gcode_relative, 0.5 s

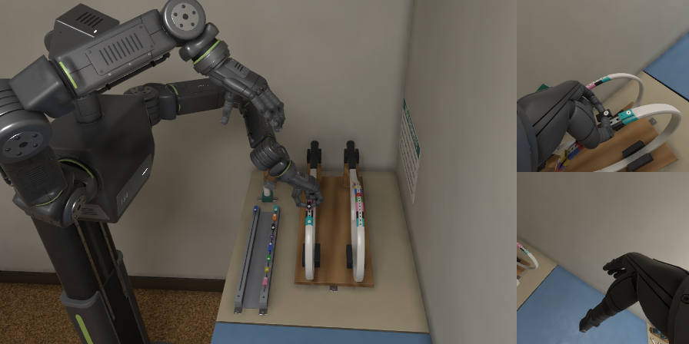R 483 -143 722, 0 0 -100, 100 0 0, 81, tips 13 -10 103, 18 89 104, 3 90 105, -11 90 102, -24 88 86. L 539 169 285, 9 0 -100, -99 -11 -9, 3, tips 15 -28 90, 15 -47 91, 6 -38 52, -8 -36 47, -18 -35 43. Base. Camera 683 -836 1097, -23 80 -56, 97 22 -8

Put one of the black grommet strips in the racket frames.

T2 G91 G1 X0.5 Y0.2 Z-11.3 A0.3 B-0.3 C-0.1 S0.0
